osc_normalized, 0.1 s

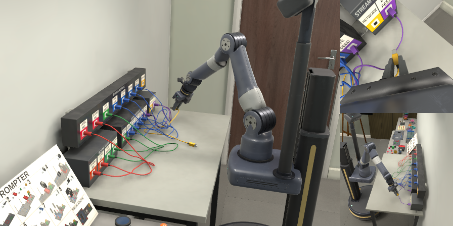R 515 -337 73, 47 -23 -85, -46 -89 -1, 14. Base. Camera 92 1609 758, 21 -92 -34, -97 -24 3

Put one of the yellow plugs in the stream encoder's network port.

[0.040, -0.017, -0.003, -0.015, -0.023, 0.019, 1.00, 0.000, 0.000, 0.000]
